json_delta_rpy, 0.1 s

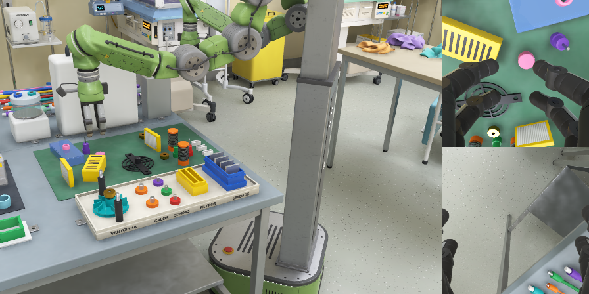R 443 -194 117, 0 0 -100, 1 100 0, 126, tips 18 -74 147, 18 74 147, -18 74 147, -18 -74 147. L 454 515 107, -2 -1 -100, 65 -76 -1, 33, tips 19 24 146, 18 -24 146, -18 -23 146, -18 24 146. Base. Camera -283 1585 650, 28 -86 -43, -95 -32 3

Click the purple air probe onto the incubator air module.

{"left": {"position": {"x": 14.9, "y": -16.2, "z": -11.6}, "rotation": {"roll": 0.5, "pitch": -0.6, "yaw": -1.4}}}
